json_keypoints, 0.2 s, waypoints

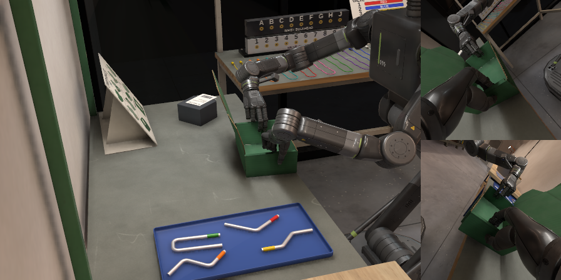R 484 -129 905, 2 27 -96, 9 96 27, 14, tips 15 37 123, 24 67 124, 6 66 124, -10 42 59, -22 41 53. L 501 116 907, 1 -15 -99, 9 98 -15, 3, tips 15 -35 123, 24 -52 126, 5 -54 124, -10 -43 56, -22 -41 51. Base. Camera 959 1402 1646, -17 -88 -44, -98 21 -6
{"right": {"points": [481.5, -160.6, 1020.6, 482.7, -144.9, 900.5, 485.7, -112.2, 909.6], "thumb": [15.1, 37.3, 122.9], "index": [23.6, 66.5, 124.4], "middle": [6.2, 66.1, 123.9], "ring": [-10.1, 42.0, 58.6], "little": [-21.6, 40.8, 53.0]}, "left": {"points": [500.7, 133.2, 1025.5, 502.6, 127.0, 905.1, 500.4, 104.1, 908.5], "thumb": [14.7, -34.8, 123.5], "index": [23.8, -52.3, 125.7], "middle": [5.2, -53.5, 124.5], "ring": [-10.0, -43.2, 55.9], "little": [-21.7, -41.4, 51.3]}, "base": [0.0, 0.0, 0.000]}

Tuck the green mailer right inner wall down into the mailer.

{"right": {"points": [480.8, -172.0, 1015.0, 483.6, -134.7, 900.5, 485.4, -116.0, 908.5], "thumb": [17.1, 58.4, 114.1], "index": [22.8, 60.1, 122.6], "middle": [6.1, 60.2, 121.9], "ring": [-10.0, 42.0, 57.8], "little": [-21.1, 40.7, 53.0]}, "left": {"points": [500.0, 132.0, 1009.6, 499.9, 124.8, 889.4, 498.0, 105.1, 892.2], "thumb": [18.5, -62.2, 112.0], "index": [19.8, -37.0, 118.9], "middle": [5.2, -42.0, 118.2], "ring": [-10.1, -43.5, 55.6], "little": [-21.0, -40.6, 52.0]}, "base": [0.0, 0.1, 0.000]}
